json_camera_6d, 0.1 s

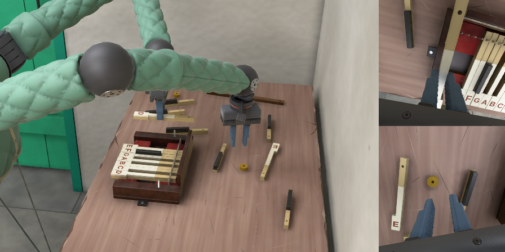R 149 47 1681, -1 85 53, -99 6 -12, 25. L -90 -37 1753, -2 84 53, -11 53 -84, 12. Base. Camera 1024, 1 -85 -53
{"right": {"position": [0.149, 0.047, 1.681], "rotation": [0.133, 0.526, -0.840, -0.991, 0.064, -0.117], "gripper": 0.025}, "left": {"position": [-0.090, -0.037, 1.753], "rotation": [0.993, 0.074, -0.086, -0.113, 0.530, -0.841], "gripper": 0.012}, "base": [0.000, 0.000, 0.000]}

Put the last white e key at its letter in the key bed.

{"right": {"position": [0.188, 0.048, 1.697], "rotation": [-0.043, 0.529, -0.848, -0.999, -0.023, 0.036], "gripper": 0.025}, "left": {"position": [-0.110, -0.019, 1.729], "rotation": [0.991, 0.087, -0.103, -0.134, 0.524, -0.841], "gripper": 0.006}, "base": [0.000, 0.000, 0.000]}
